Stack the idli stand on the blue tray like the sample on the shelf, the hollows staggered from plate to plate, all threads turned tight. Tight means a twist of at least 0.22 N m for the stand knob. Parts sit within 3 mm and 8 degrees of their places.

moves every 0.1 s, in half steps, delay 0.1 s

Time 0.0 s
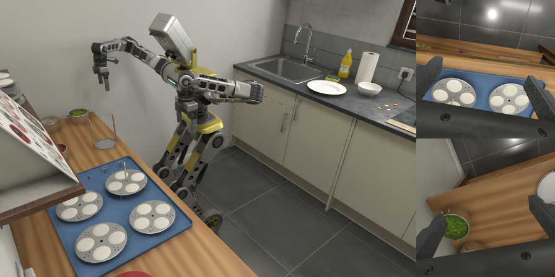C532 R355674663500600500556500417110e377630731 L481667540500600500556500417110e550629550

hold
B500500502
B500500507
B500500515
B500500523
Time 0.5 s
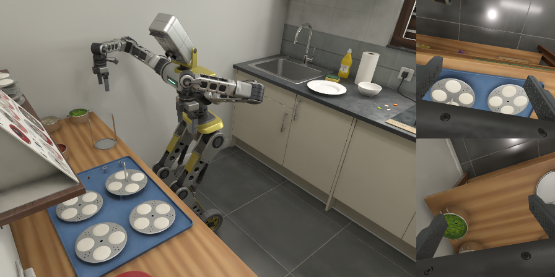C532 R355674660500600500557500418110e376630729 L483667541500600500558500418110e552629552

B500500530
R499500498 L502500499 B500500537
B500500544
B500500550
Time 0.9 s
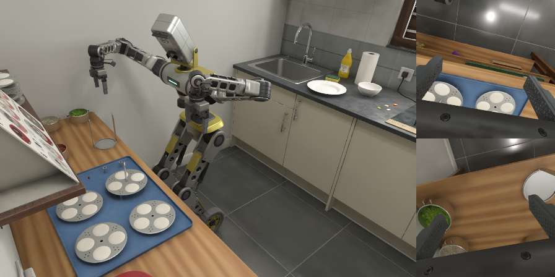C532 R355674647500600500566500425110e368630717 L496667542500600500566500425110e563629561

R502500499 B500500555
B500500561
L501500502 B500500566
B500500570
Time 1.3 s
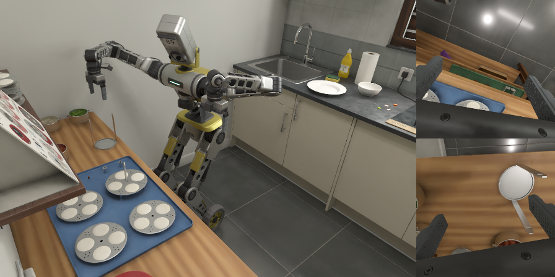C532 R358674624500600500579500438110e358630695 L516667547500600500579500438110e578629578

B500500574
R499500498 L502500499 B500500578
B500500580
B500500581
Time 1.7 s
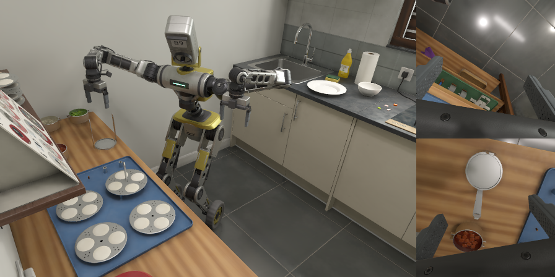C532 R368674596500600500591500458110e352630666 L540667558500600500591500458110e593628603

B500500583
B500500584
B500500583
B500500582
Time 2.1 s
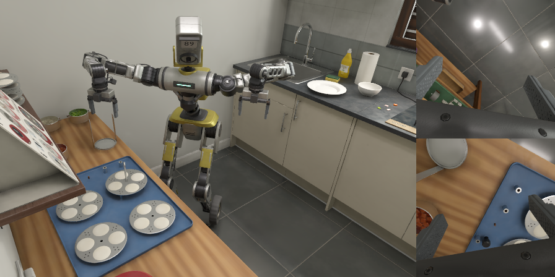C532 R386674570500600500598500482110e353630633 L561667577500600500598500483110e602628634

B500500580
B500500578
B500500575
B500500572
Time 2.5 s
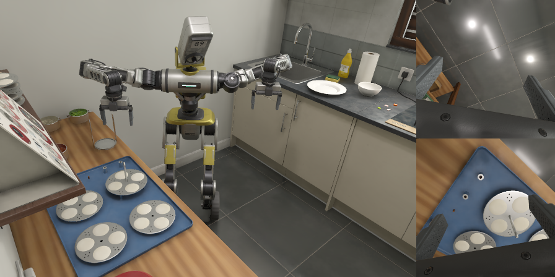C532 R408674551500600500600500506110e361630604 L577667598500600500600500506110e603628664

B500500568
B500500563
B500500558
B500500552
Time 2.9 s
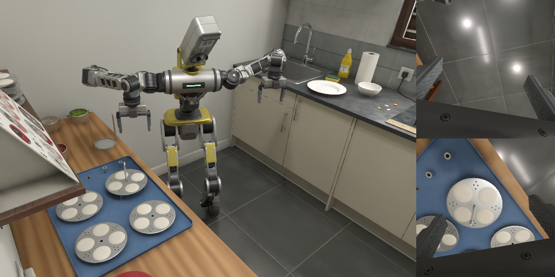C532 R429674539500600500597500526110e373630582 L586666619500600500597500526110e599628688

R498500501 L499500498 B500500546
B500500539
B500500532
B500500525
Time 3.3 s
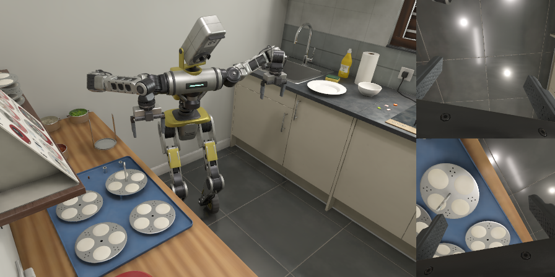C532 R444674534500600500593500537110e382630570 L589667632500600500593500537110e594629702

B500500518
R498500501 B500500511
L499500498 B501500504
B508500500
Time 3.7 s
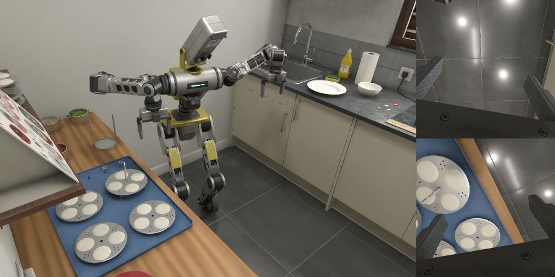C532 R448674533500600500591500541110e385630566 L590666636500600500591500541110e592629706

B520500500
B534500500
B545500500
B553500500
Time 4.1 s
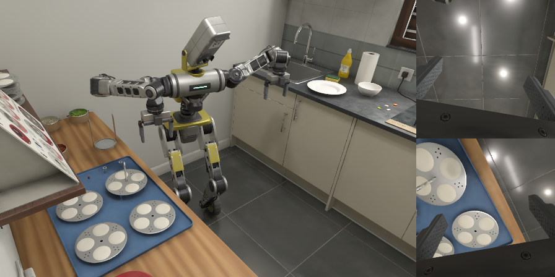C532 R453674521500600500591500541110e390630554 L595666624500600500591500541110e597629694

B559500500
B563500500
B564500500
B562500500
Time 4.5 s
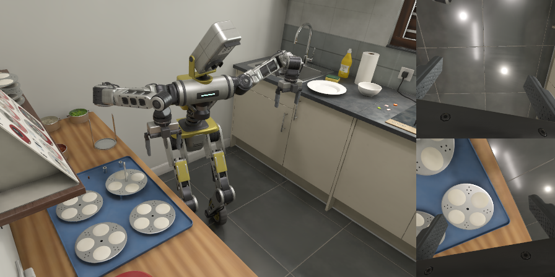C532 R464674496500600500591500541110e401630530 L606667599500600500591500541110e608629669

B557500500
B550500500
B541500500
B530500500
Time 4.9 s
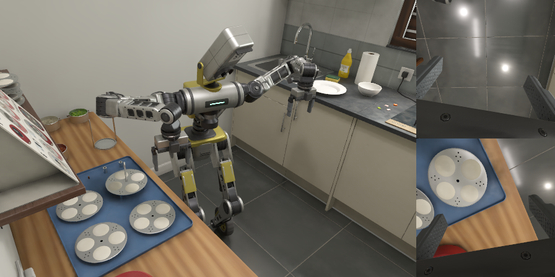C532 R473674475500600500591500541110e410630509 L616667578500600500591500541110e617629648

B517500500
B506500499
B500500494
B499500485
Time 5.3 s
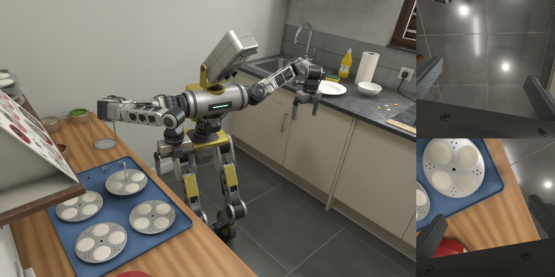C532 R474674472500600500592500540110e412630505 L617667574500600500592500540110e620629644

B500500476
R497500499 L499500498 B500500467
R498500501 B500500459
B500500451
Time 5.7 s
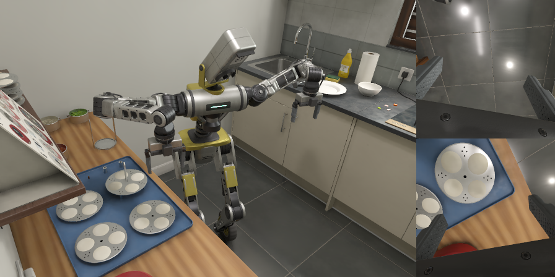C532 R463674476500600500595500531110e404630515 L615667563500600500595500531110e624629633

L499500498 B501500443
B501500437
R498500501 B500500432
L500500500 B500500427
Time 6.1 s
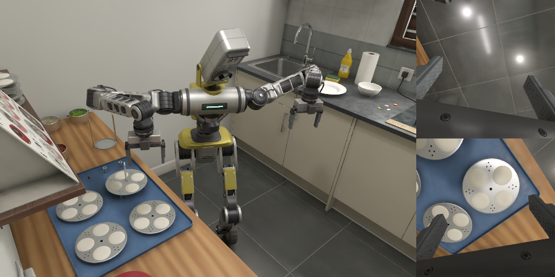C532 R442674486500600500599500513110e391630536 L607667543500600500599500513110e630629609

B500500423
B500500421
B500500420
B500500419
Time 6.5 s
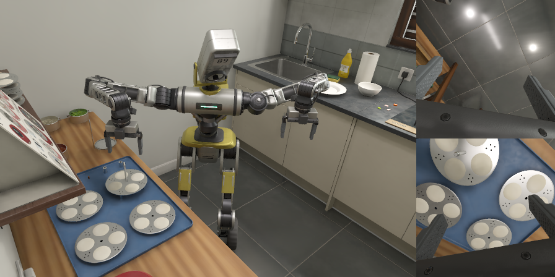C532 R418674504500600500599500489110e381630565 L593667520500600500599500489110e630629579

B500500419
B500500421
B500500424
B500500428
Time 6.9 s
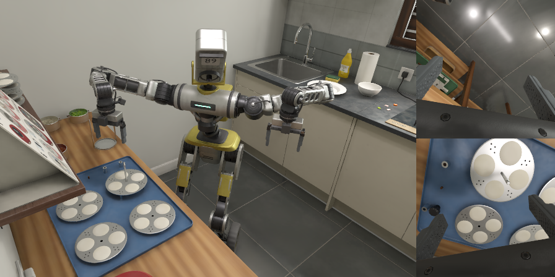C532 R400674528500600500594500465110e378630596 L573667501500600500594500466110e624629550

B500500433
B500500438
B500500444
B500500452
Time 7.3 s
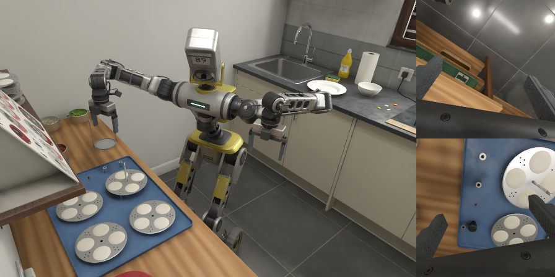C532 R390674549500600500585500448110e381630620 L555667490500600500586500448110e614629528

B500500460
R499500498 B500500468
L503500501 B500500477
R501500497 B500500486
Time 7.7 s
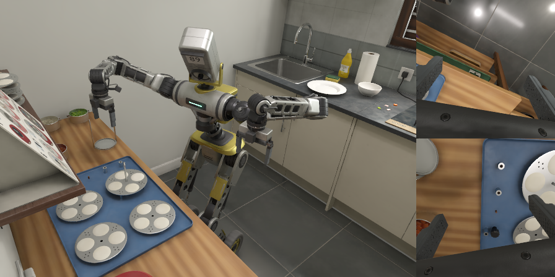C532 R386674561500600500580500440110e385630632 L544667486500600500580500440110e607629518

hold
hold
hold
hold
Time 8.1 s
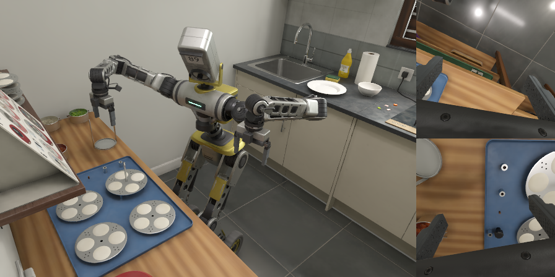C532 R386674562500600500579500439110e385630633 L544667486500600500579500439110e606629517

hold
R500506500 L500506500
R500520500e500518500 L500520500e500518500
R500536500e500536500 L500536500e500536500
R500544500e500544500 L500544500e500544500
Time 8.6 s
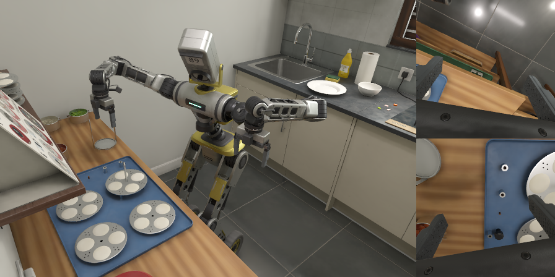C532 R386678562500600500579500439110e385634633 L544671486500600500579500439110e606632517

R500540500e500542500 L500540500e500542500
R500530500e500536500 L500530500e499536498
R500514500 L500514500
R500502500
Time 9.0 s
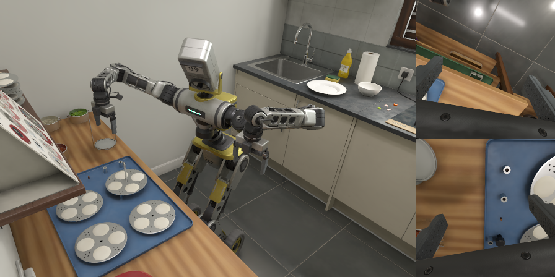C532 R386685562500600500579500439110e385641633 L544677486500600500579500439110e606640517

hold
hold
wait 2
L497502497499502503500
L492504491498508505500
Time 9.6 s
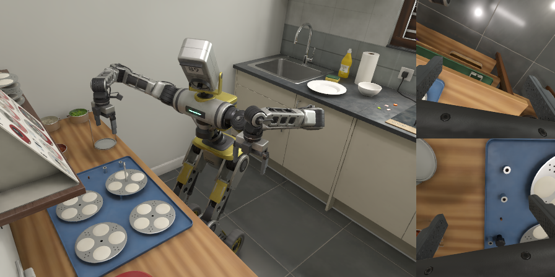C532 R386684562500600500579500439110e385641633 L544677486500600500579500439110e606640517

L484510483494516511500e502526488
L472514475489522515500e504538483
L461514469484530520500e498546475
L447512462481538521500e495550467
